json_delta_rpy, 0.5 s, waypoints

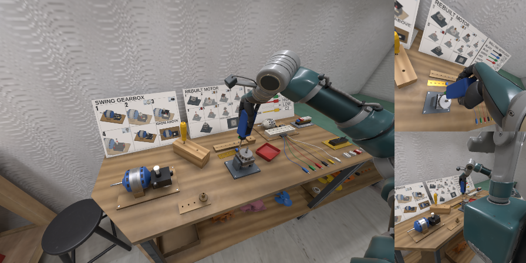R 539 -261 1098, 1 -1 -100, 98 -22 1, 34, tips -2 21 122, 22 65 125, 6 73 125, -13 72 121, -27 67 109. Base. Head -9 36. Camera 138 -17 1362, 80 -13 -59, -16 -99 0

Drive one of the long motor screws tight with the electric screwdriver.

{"arm": {"position": {"x": 0.8, "y": -1.8, "z": 1.1}, "rotation": {"roll": 0.1, "pitch": 0.0, "yaw": -0.8}, "grip": 0.21, "thumb": {"thumb_x": 27.6, "thumb_y": 40.6, "thumb_z": -14.4}, "index": {"index_x": -2.2, "index_y": -15.4, "index_z": -6.0}, "middle": {"middle_x": -2.0, "middle_y": -14.0, "middle_z": -4.0}, "ring": {"ring_x": 0.9, "ring_y": -6.5, "ring_z": -1.4}, "little": {"little_x": 0.1, "little_y": -0.1, "little_z": 0.0}}, "base": {"forward": 0.1, "left": -0.1, "turn_left": 0.0}}
